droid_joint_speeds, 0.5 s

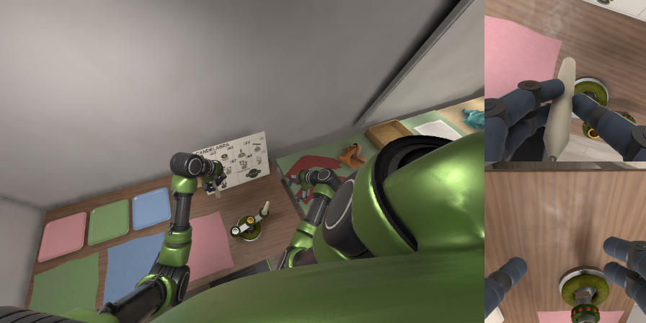R joints 51 -14 111 39 -81 128, 331 -391 199, -1 21 -98, -100 -8 0, 63, tips 0 -41 145, 12 39 147, -12 40 147. L joints -29 5 119 28 -96 141, 427 -23 354, 0 4 -100, 21 -98 -4, 6, tips 0 13 145, 12 -9 146, -12 -12 146. Torso joints 808. Base. Head -20 58. Camera 97 -25 1039, 50 -18 -85, -34 -94 0

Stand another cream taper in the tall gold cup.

[0.00, 0.00, 0.00, 0.00, 0.00, 0.00, 0.50, 0.000, 0.000, 0.000, 0.000, 0.000, 0.000, 0.000, 0.000, 0.000, -0.40, -0.02, 0.03, 0.03, -0.03, -0.03, 1.00, 0.000, 0.000, 0.000, 0.000, 0.000, 0.000, 0.000, 0.000, 0.000, 0.000, 0.000, 0.000, 0.000, 0.00, 0.00]
